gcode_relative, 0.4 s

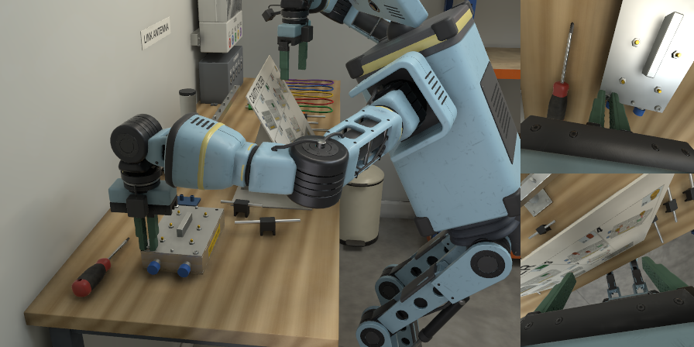R 379 52 1134, 0 0 -100, 0 -100 0, 110. L 418 659 937, 0 0 -100, -95 -31 0, 9. Base. Camera -149 1353 1468, 40 -82 -41, -90 -43 -1

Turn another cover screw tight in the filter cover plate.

T2 G91 G1 X0.0 Y0.0 Z0.0 A0.2 B0.1 C-51.3 S0.0
